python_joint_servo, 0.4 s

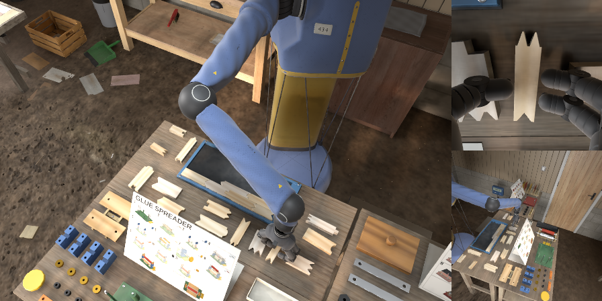R joints 86 31 -109 82 -69 -1 84, 847 -209 19, -1 -1 -100, 53 85 -1, 28, tips 0 -26 159, 15 24 160, -15 25 160. Torso joints 780. Base. Camera 1330 -368 1326, -58 -3 -81, -4 100 -1
arm.servo_j([1.496, 0.537, -1.894, 1.423, -1.212, -0.017, 1.459])
arm.gripper.move(0.028)
arm.move_thumb(0.000, -0.026, 0.159)
arm.move_index(0.015, 0.024, 0.160)
arm.move_middle(-0.015, 0.025, 0.160)
torso.move(0.780)
base.move(0.000, 0.000, 0.000)

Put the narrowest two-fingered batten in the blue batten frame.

arm.servo_j([1.495, 0.537, -1.894, 1.425, -1.211, -0.020, 1.459])
arm.gripper.move(0.018)
arm.move_thumb(0.000, -0.020, 0.159)
arm.move_index(0.015, 0.019, 0.160)
arm.move_middle(-0.015, 0.020, 0.160)
